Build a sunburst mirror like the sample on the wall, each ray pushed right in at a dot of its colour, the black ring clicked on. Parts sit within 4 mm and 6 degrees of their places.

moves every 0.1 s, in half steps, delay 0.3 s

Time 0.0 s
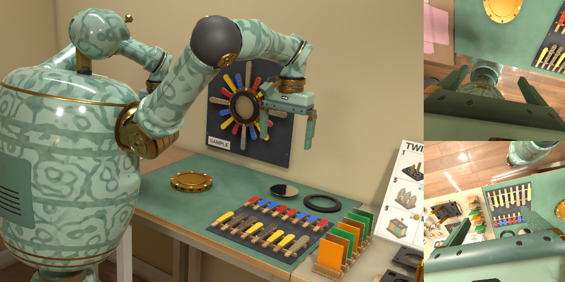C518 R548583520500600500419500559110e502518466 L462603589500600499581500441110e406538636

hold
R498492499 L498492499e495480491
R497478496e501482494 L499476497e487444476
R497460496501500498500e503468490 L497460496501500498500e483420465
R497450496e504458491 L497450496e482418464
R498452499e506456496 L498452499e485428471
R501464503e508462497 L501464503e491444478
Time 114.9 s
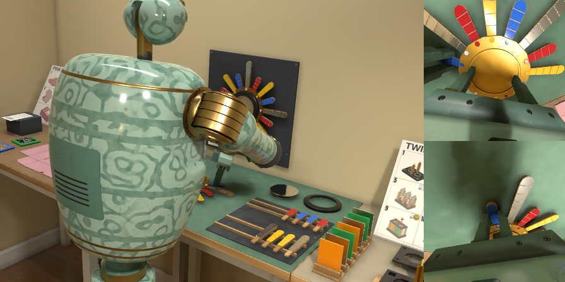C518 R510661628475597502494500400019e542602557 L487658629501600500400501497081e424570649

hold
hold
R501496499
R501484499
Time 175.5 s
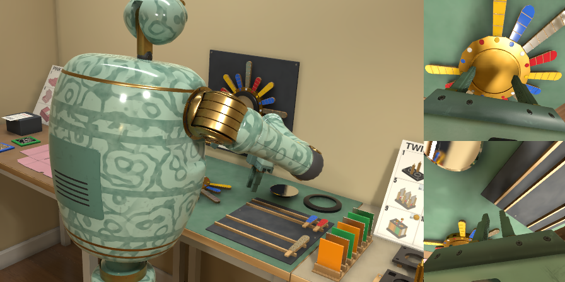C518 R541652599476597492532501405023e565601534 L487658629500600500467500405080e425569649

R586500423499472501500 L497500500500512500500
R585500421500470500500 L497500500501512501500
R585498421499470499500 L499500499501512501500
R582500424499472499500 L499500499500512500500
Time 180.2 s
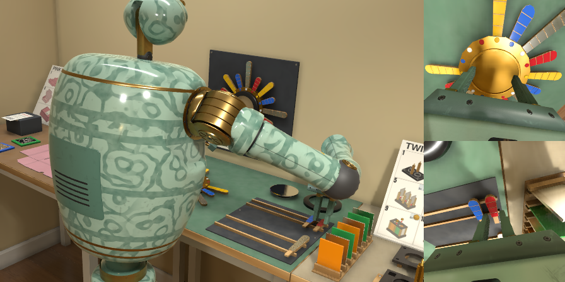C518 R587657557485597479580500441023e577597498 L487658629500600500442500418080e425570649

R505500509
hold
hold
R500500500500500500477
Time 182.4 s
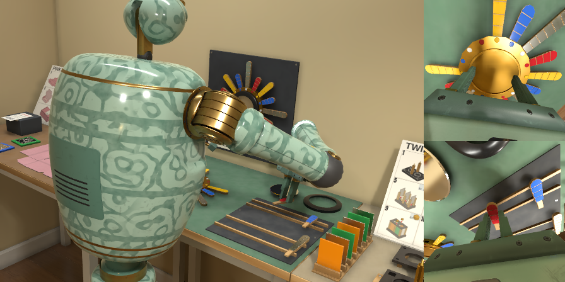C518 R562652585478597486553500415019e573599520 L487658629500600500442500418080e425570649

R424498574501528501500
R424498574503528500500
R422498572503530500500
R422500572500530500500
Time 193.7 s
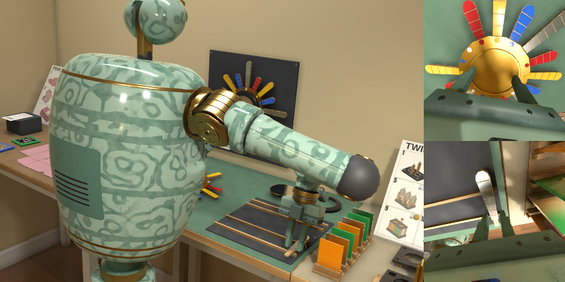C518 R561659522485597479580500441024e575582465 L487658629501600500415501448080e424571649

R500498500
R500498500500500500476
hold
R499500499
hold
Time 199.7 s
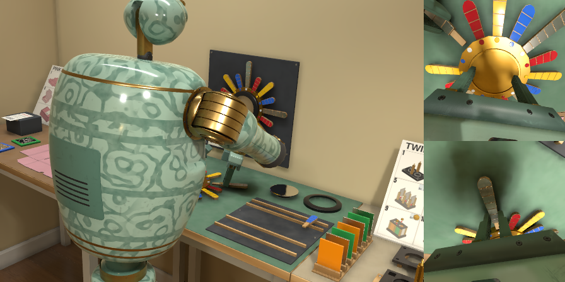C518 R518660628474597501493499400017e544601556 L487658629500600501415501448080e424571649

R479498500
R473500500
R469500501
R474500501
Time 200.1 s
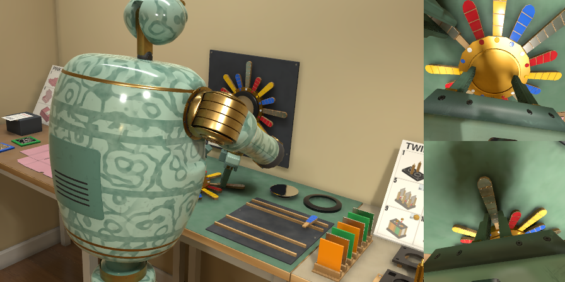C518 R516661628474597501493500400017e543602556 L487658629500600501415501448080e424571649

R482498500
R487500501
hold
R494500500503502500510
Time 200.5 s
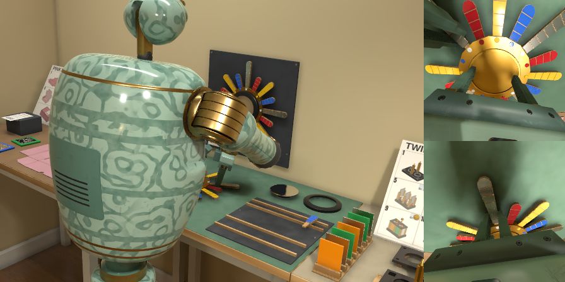C518 R511661628474597501493499400017e541602557 L487658629500600501415501448080e424571649

R497500500503502500508
R499500499500500500500
hold
R500494500
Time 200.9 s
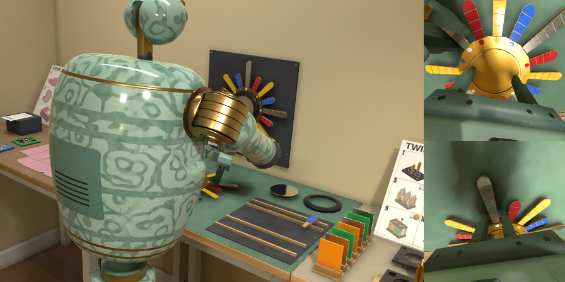C518 R509661628474597502493500400027e541602557 L487658629500600501415501448080e424571649

R501482499
R504468496500498500500
R522464480500490500500
R540466461500480500500 L497500497499502501500
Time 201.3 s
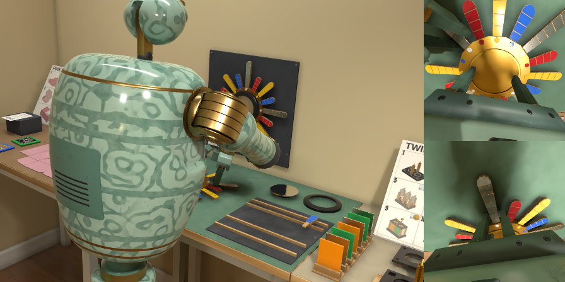C518 R510660629474597502493500400025e541602557 L487658629500600501415501448080e424571649

R561476443500472500500 L497500497499504501500
R575484431500468500500 L497500497499508501500
R582492421500466500500 L499500499499512501500
R587498417500468500500 L500500497499514501500
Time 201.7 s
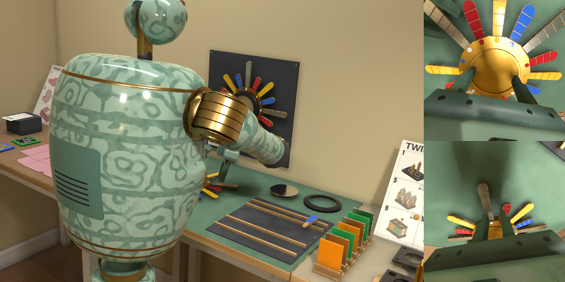C518 R515654623474597500502500400025e547601554 L487658629500600501414501448080e424571649

R588500416499468499500 L500500497499514501500
R588500416497466500500 L500500497499514501500
R590500417499466501500 L499500499499512501500
R591502416499466501500 L499500499499512501500
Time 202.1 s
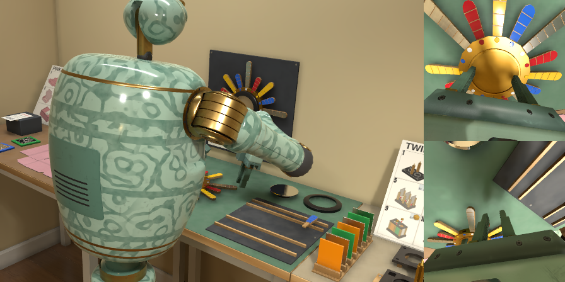C518 R532652607475597495525501403025e560601541 L487658629501600501411501454080e424571649

R590502414499466499500 L500500497499514501500
R588500416499468499500e528494429 L500500497499514501500
R590498417499468499500 L500500500499514501500
R588500419499468499500 L500500500500514503500
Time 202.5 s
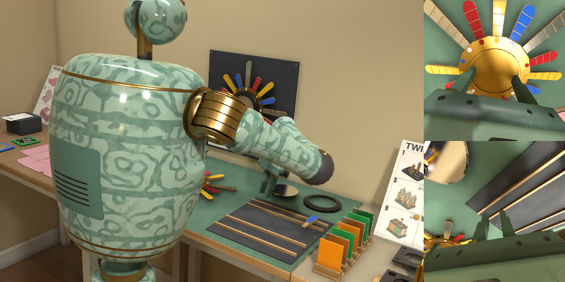C518 R551652590477597488548501412025e570600526 L487658629501600501408501461080e424572649

R581504425500468500500 L500500497500514503500
R573508432499470501500 L499500496499514501500
R557510447499472499500 L497500497500512503500
R540508461499476499500 L499500499500512503500
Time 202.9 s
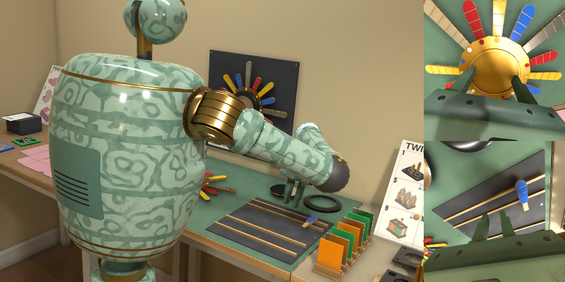C518 R569652572481597483567500426025e576598511 L487658629501600501405501470080e424572649

R522504480 L499500499499512501500
R509500492500496500500 L497500497500512503500
L499500499500512503500
L499500499500510503500
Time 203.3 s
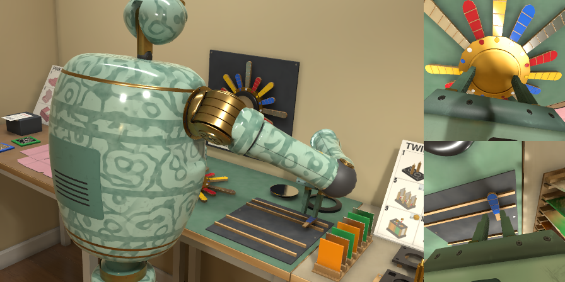C518 R580654562484597480579500439025e577597502 L487658629501600500403501478080e423572649

L499500499500506503500
hold
L497500497
hold
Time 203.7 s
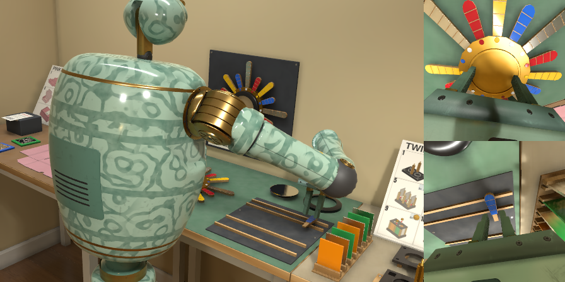C518 R580654562484597480580501440025e577597502 L487658629501600501401501484080e423572649

R499500499
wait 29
R499508501500498500500
R499518501
R499522501
R501520501
R504512507
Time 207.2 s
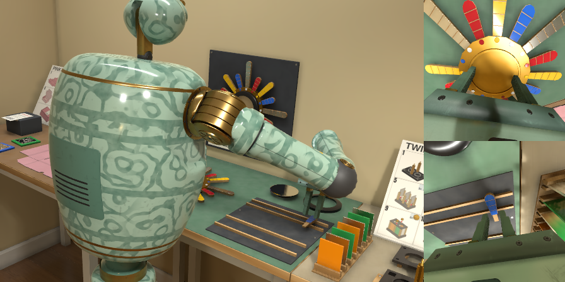C518 R580655562484597480580501440025e577598502 L487658629501600501401501484080e423572649

R508506512
R508500509
hold
hold
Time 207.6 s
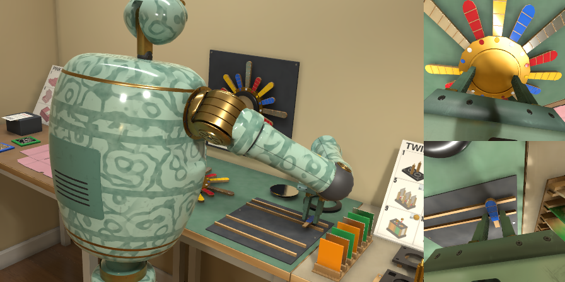C518 R580659563484596479580501440025e576600503 L487658629501600501401501484080e423572649

R499498499499500499475
hold
hold
hold
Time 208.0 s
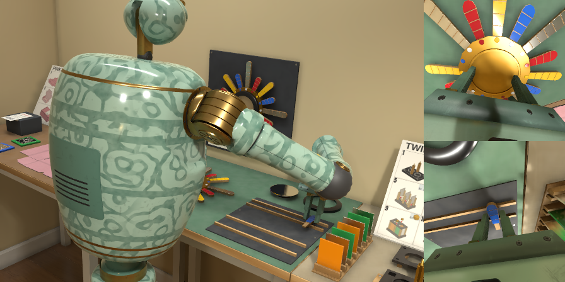C518 R582659564484597479580501440025e575600505 L487658629501600501401501484080e423572649

R499498499
R499484499
R496470501
R482468516500510500500
R464474535500522500500
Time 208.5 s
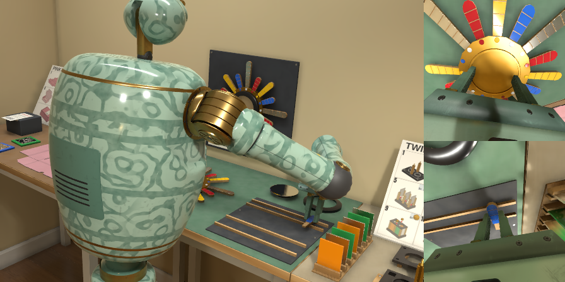C518 R581659564485597479580500440019e575600505 L487658629501600501401501484080e423572649

R445482555501528501500
R431488567501530501500
R424494574500532500500
R421498576500532500500e475514562
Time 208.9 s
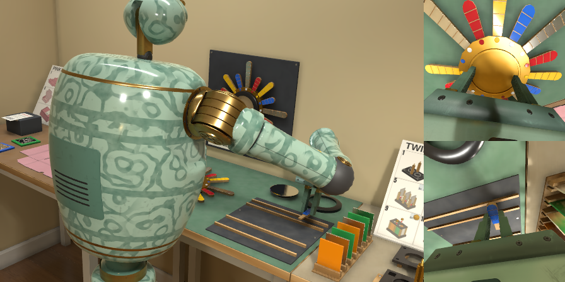C518 R578654568483597480576499435019e577597507 L487658629501600501401501484080e423573649

R421498576501532501500
R421498576501532501500
R422498578500534500500
R422498578501532499500
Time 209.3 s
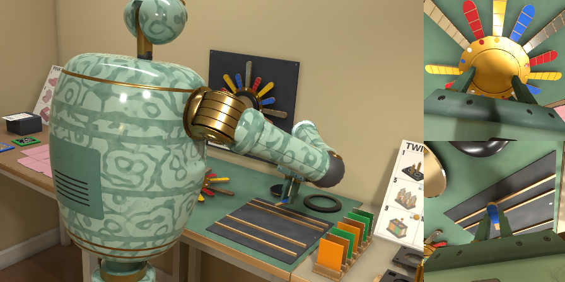C518 R563652583479597484559499419019e573598519 L487658629501600501401501484080e423572649

R421500576501532499500
R421498576503532500500
R422498578501532501500
R423500576501532501500
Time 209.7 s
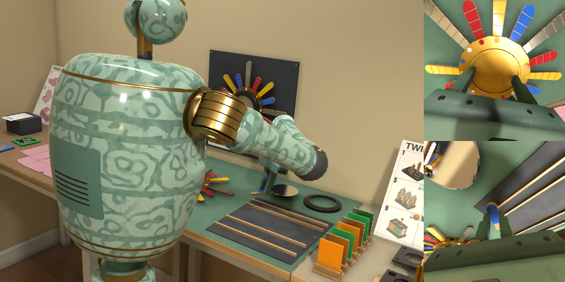C518 R547652600476597489538499408019e567600533 L487658629501600501401501484080e423572649

R429510571501532499500
R436522563501532499500
R450526550503528500500
R466524533503522500500
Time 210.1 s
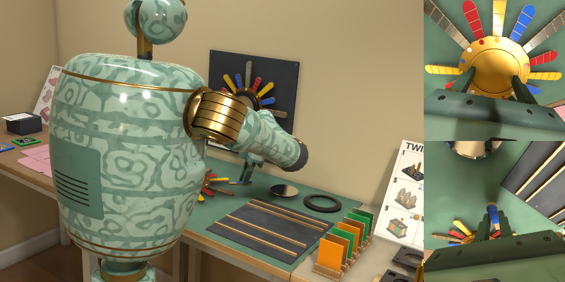C518 R531652616474596495516499401019e556599547 L487658629501600501401501484080e423572649

R483514517500514500500
R494506505
hold
hold
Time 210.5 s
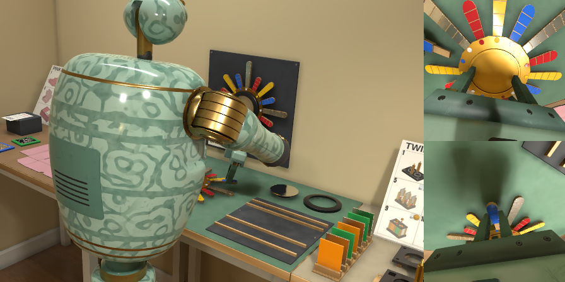C518 R520657627474597501496500400019e546600555 L487658629501600501401501484080e423572649

hold
hold
hold
hold
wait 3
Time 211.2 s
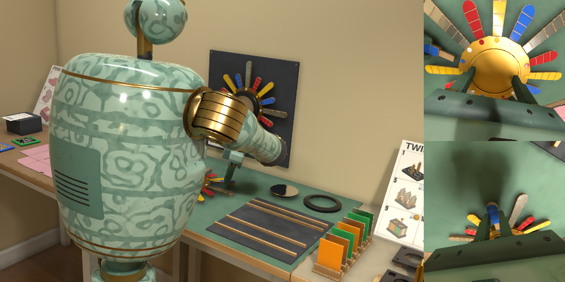C518 R519658628474597501494499400019e545600556 L487658629501600501401501484080e423572649

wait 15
R497508497
R496516496503498500500
R493514498
R492506500
R489502499
R486500499
R479498500
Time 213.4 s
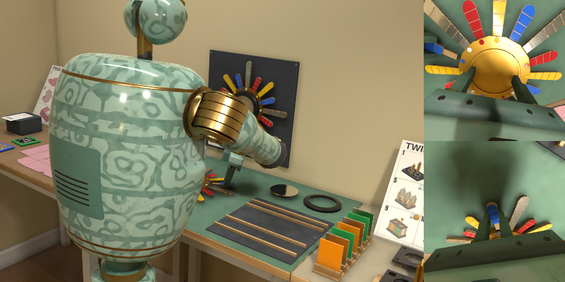C518 R519661628474597502494500400019e544602555 L487658629501600501401501484080e423572649

R472498501
R473498500
R476498500
R483498499
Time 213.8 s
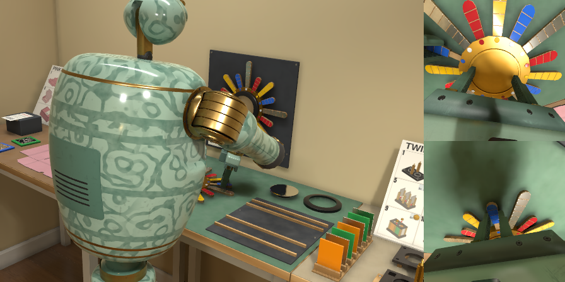C518 R516661628474597502494500400019e543602556 L487658629501600501401501484080e423572649

R489500499
hold
R497498500499500501510
R499498499500500500506
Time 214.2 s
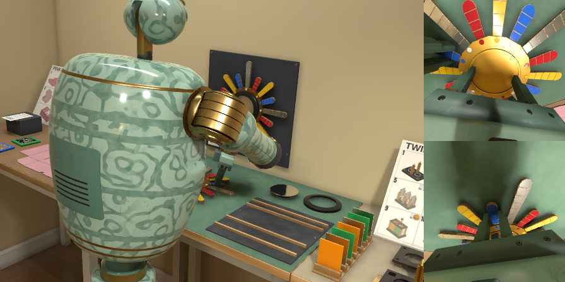C518 R511661628474597502495501400019e541602557 L487658629501600501401501484080e423572649

R499498499500500500500
hold
R500496500
R501484499
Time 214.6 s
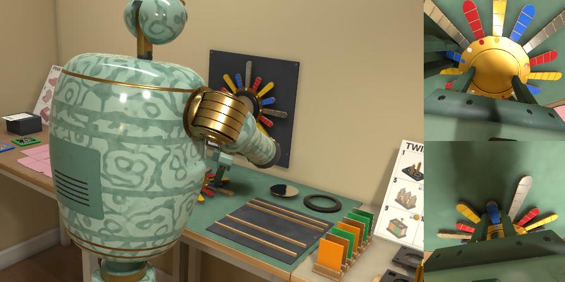C518 R510661628474597502494500400025e541602557 L487658629501600501401501484080e423572649

R506470497500500500540
R526464496499500496540
R546466494499500493540 L497498497500502503490
R569474490499500490540 L497498497500502503490e506492500
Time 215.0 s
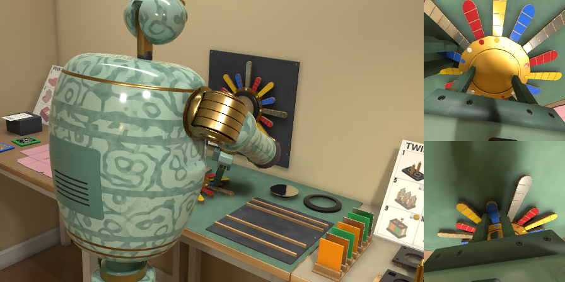C518 R510660628474597502494500400025e541602557 L487658629501600501401501484080e423572649

R584484486501500489527 L499498499499500501496e506492500
R597492486501500489500
R600496486501502489500
R598500487498502489500 L500498500
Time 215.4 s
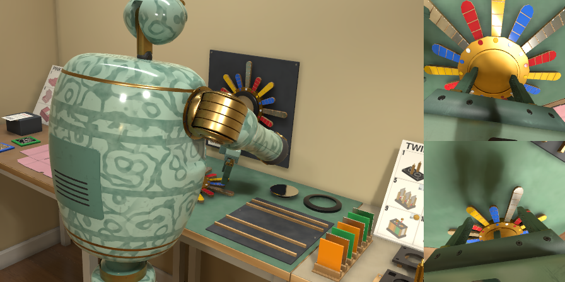C518 R519653627478598501494500400105e547599556 L487658628500600500401501485070e424572649

R600500486498500489500 L500496500
R600500486501500489500 L500492500
R600500486501502489500 L500486500
R591506488499502487500 L500474497
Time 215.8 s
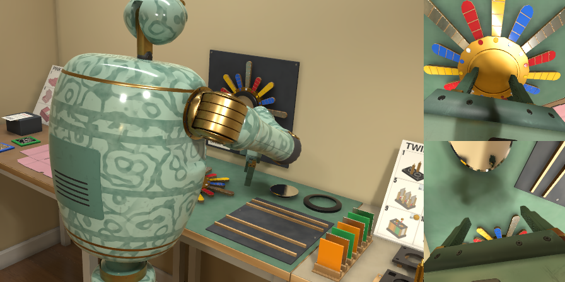C518 R540652624486599501493500400110e554596551 L487658629500600500401500485068e424571649

R581510489499500487500 L497462500
R564512491499500490500 L481446509
R547512493500500492500 L461434519
R523506496 L442428531
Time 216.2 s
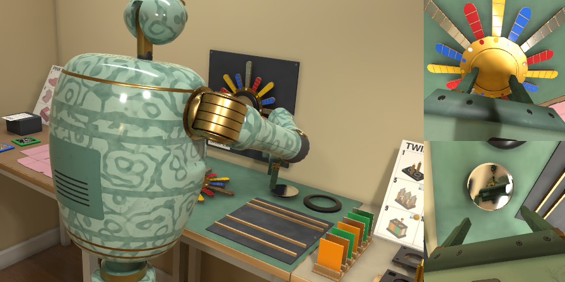C518 R560653621494600501493500400110e559594548 L487655628500600500401500485068e423570649

L427430538
L418444541
L415458543
L415478543
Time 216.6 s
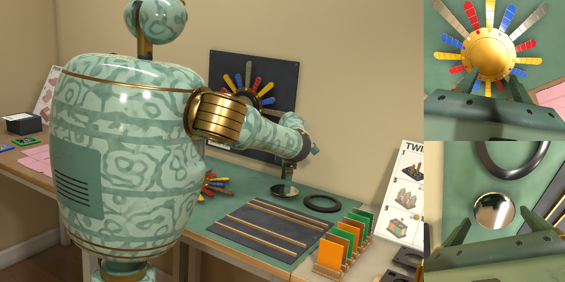C518 R570655619500600500493500400110e559593548 L480642633500600500401500485068e414562650

L415492543
L421500541
L429500537
L445500528
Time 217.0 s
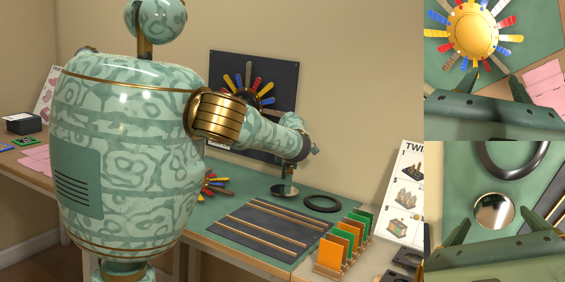C518 R570655619500600500493500400110e559593548 L463633642501600500401501485068e393558648

L461500519
L480500510
hold
hold
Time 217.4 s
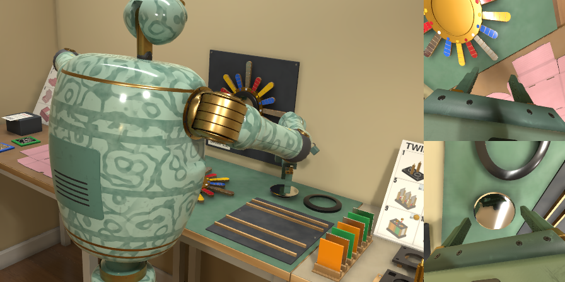C518 R570655619500600500493500400110e559593548 L449633650501600500401501485068e378560643

hold
R497512500
R496522498
R496522498
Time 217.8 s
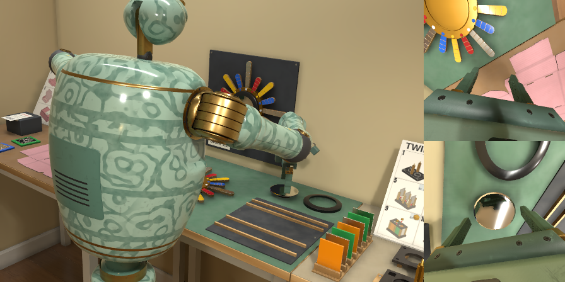C518 R570655619500600500493500400110e559593548 L446633652500600500401500485068e376560642

R497514500
R499508499 L499498499
R500506500
R500502500
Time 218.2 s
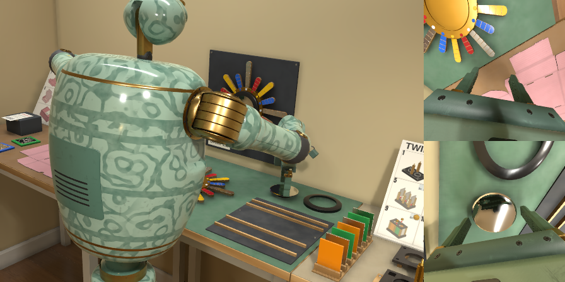C518 R570659619500600500493500400110e558595548 L446633652500600500401500485068e376560642

hold
R499498499499502499486
hold
R500498500500500500500
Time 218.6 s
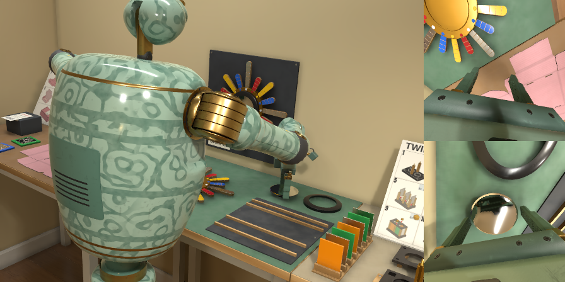C518 R570660619500600500493500400110e558595548 L446633651500600500401500485068e376560642

hold
hold
R500492500500500500495
R499486499
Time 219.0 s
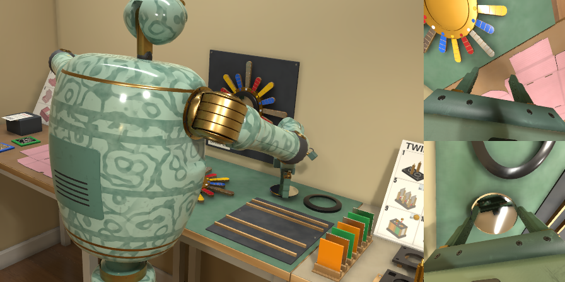C518 R570660619500600500493500400099e558595549 L446633651500600500401500485068e376560642

R500480497
R496478498
R476472503
R453470504
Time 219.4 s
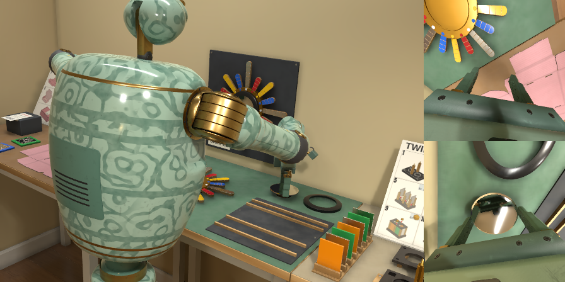C518 R570659620500600500493500400099e558595549 L446633651500600500401500485068e376560642

R429480507
R412492509
R402498510
R396498510
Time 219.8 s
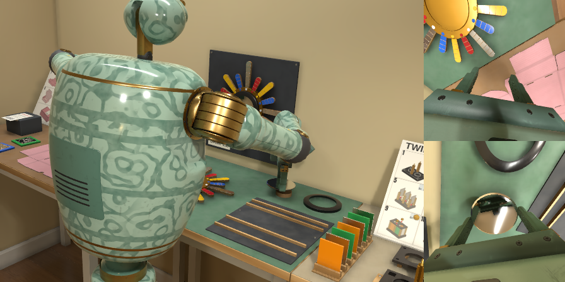C518 R565654620500600500493500400099e559594548 L446633651500600500401500485068e376560642

R396498510
R396500510
R397500511
R395498511
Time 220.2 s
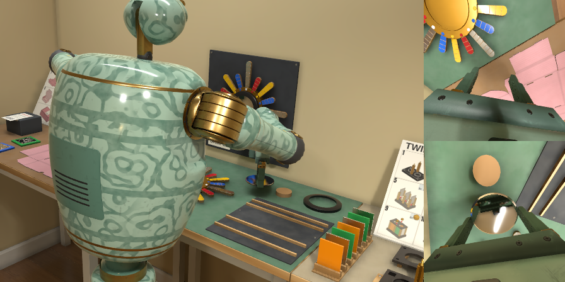C518 R545653622500600500493500400099e555596551 L446633651500600500401500485068e376560642

R395498511
R395498511
R397498511
R399500510
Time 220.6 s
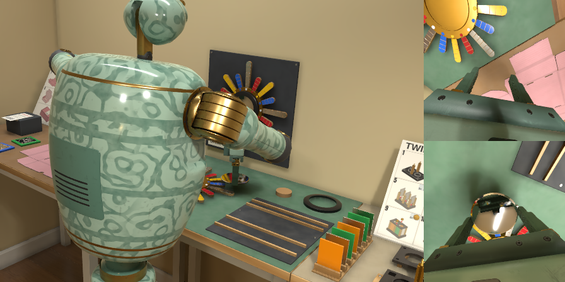C518 R524653625500600500493500400099e547597556 L446633651500600500401500485068e376560642

R405504510
R416506508
R433508506
R453506504
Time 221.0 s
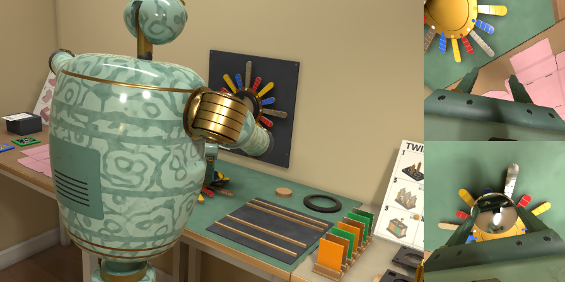C518 R502653628500600500493500400099e534597563 L446633651500600500401500485068e376560642

R476504503
hold
hold
hold
